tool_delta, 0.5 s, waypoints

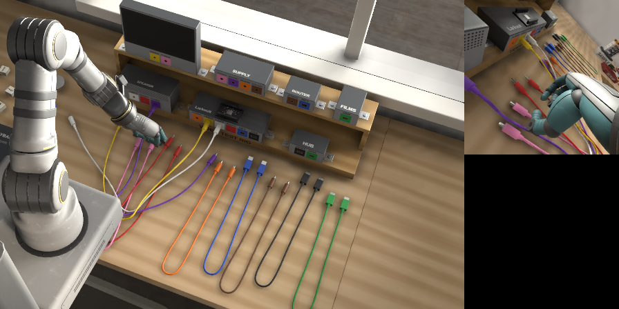R -153 1335 935, -1 99 11, 93 5 -37, 12, tips 14 22 91, 14 56 92, 5 36 62. Base. Camera 2160, 3 83 56, 100 -4 0

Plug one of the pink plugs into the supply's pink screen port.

R505502516499501508500t500499500i500501500m500500500 B500500500
